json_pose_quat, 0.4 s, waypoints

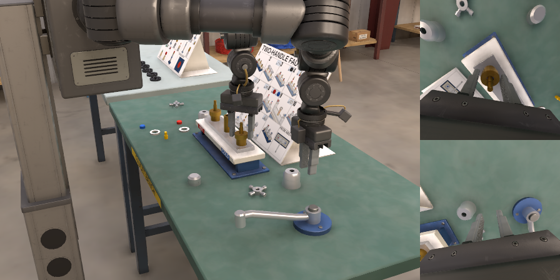R 515 -269 952, 0 0 -100, 1 -100 0, 29. L 433 -41 966, 0 0 -100, -70 72 0, 45. Base. Camera -68 -1150 1505, 31 85 -42, 94 -35 -2
{"right": {"position": [0.515, -0.269, 0.952], "rotation": [0.000, -1.000, -0.004, 0.000], "gripper": 0.029}, "left": {"position": [0.433, -0.041, 0.966], "rotation": [0.001, -0.377, 0.926, 0.001], "gripper": 0.045}, "base": [0.000, 0.000, 0.000]}

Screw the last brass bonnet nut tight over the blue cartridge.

{"right": {"position": [0.514, -0.269, 0.952]}, "left": {"position": [0.433, -0.041, 0.967], "rotation": [0.000, -0.752, 0.659, 0.001]}}
